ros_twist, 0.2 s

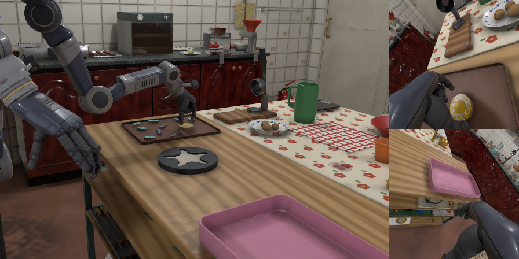R 352 -345 211, 0 0 -100, 100 0 0, 96, tips 15 -12 123, 21 106 124, 4 106 125, -13 107 122, -28 104 102. L 490 543 43, 0 0 -100, -45 -89 0, 46, tips 15 -5 124, 15 -88 125, 6 -44 74, -10 -40 66, -22 -39 59. Base. Camera 635 -970 497, -7 95 -31, 100 8 2

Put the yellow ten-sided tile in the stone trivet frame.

right_twist: {linear: {x: 0.000, y: 0.000, z: 0.000}, angular: {x: 0.00, y: 0.00, z: 0.00}}
right_gripper: {position: 0.096}
right_thumb: {thumb_x: 0.000, thumb_y: 0.000, thumb_z: 0.000}
right_index: {index_x: 0.000, index_y: 0.000, index_z: 0.000}
right_middle: {middle_x: 0.000, middle_y: 0.000, middle_z: 0.000}
right_ring: {ring_x: 0.000, ring_y: 0.000, ring_z: 0.000}
right_little: {little_x: 0.000, little_y: 0.000, little_z: 0.000}
left_twist: {linear: {x: -0.002, y: -0.006, z: -0.025}, angular: {x: 0.00, y: 0.01, z: 0.04}}
left_gripper: {position: 0.046}
left_thumb: {thumb_x: 0.000, thumb_y: 0.000, thumb_z: 0.000}
left_index: {index_x: 0.000, index_y: 0.000, index_z: 0.000}
left_middle: {middle_x: 0.000, middle_y: 0.000, middle_z: 0.000}
left_ring: {ring_x: 0.000, ring_y: 0.000, ring_z: 0.000}
left_little: {little_x: 0.000, little_y: 0.000, little_z: 0.000}
cmd_vel: {linear: {x: 0.000, y: 0.000}, angular: {z: 0.00}}
